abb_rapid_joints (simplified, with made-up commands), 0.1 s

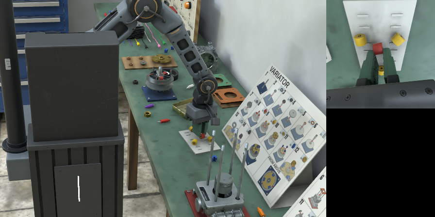R joints 92 37 111 0 33 -112, 42 -427 41, 0 1 -100, -34 94 0, 13. Torso joints 483. Base. Camera -1316 40 946, 84 -21 -50, -21 -98 6
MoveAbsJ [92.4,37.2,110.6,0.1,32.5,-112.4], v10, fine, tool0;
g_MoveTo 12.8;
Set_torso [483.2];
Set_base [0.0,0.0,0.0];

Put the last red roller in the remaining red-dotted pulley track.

MoveAbsJ [90.3,30.9,114.6,0.1,34.9,-113.1], v300, fine, tool0;
g_MoveTo 0.0;
Set_base [0.1,0.0,0.0];
